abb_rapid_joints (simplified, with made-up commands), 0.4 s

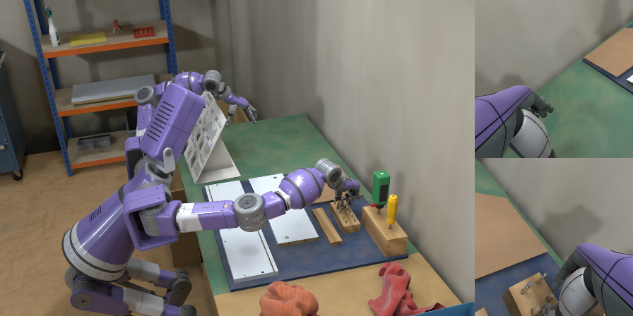R joints 136 27 -84 47 93 -62 -7, 762 -171 898, 5 3 -100, 89 45 5, 11, tips 15 29 124, 15 65 125, 6 44 74, -10 40 66. L joints 35 114 26 105 105 -70 25, 503 364 1013, 0 0 -100, -100 1 0, 96, tips 15 12 123, 21 -106 124, 4 -106 125, -13 -107 122. Torso joints 223. Base. Camera 136 -1660 1999, 14 86 -49, 98 -20 -6
T_ROB_R: MoveAbsJ [135.8,27.0,-83.5,47.2,93.1,-61.8,-7.1], v10, fine, tool0;
T_ROB_R: g_MoveTo 11.0;
T_ROB_R: Set_thumb [14.6,28.5,123.9];
T_ROB_R: Set_index [15.1,65.4,125.2];
T_ROB_R: Set_middle [6.4,43.7,74.2];
T_ROB_R: Set_ring [-9.9,40.4,65.8];
T_ROB_L: MoveAbsJ [35.3,114.0,26.0,104.8,104.7,-69.8,25.0], v10, fine, tool0;
T_ROB_L: g_MoveTo 96.0;
T_ROB_L: Set_thumb [15.0,12.0,123.1];
T_ROB_L: Set_index [21.1,-105.7,124.2];
T_ROB_L: Set_middle [4.0,-106.2,125.3];
T_ROB_L: Set_ring [-12.6,-106.9,121.5];
Set_torso [222.6];
Set_base [0.0,0.0,0.0];

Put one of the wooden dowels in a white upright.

T_ROB_R: MoveAbsJ [135.7,26.9,-83.5,47.1,93.0,-61.7,-7.2], v10, fine, tool0;
T_ROB_R: g_MoveTo 3.4;
T_ROB_R: Set_thumb [14.6,33.9,124.0];
T_ROB_R: Set_index [15.2,59.2,125.2];
T_ROB_R: Set_middle [6.3,43.6,73.8];
T_ROB_R: Set_ring [-9.9,40.5,65.8];
T_ROB_L: MoveAbsJ [35.2,114.1,26.0,104.7,104.7,-69.8,25.0], v10, fine, tool0;
Set_base [0.0,-0.1,0.0];
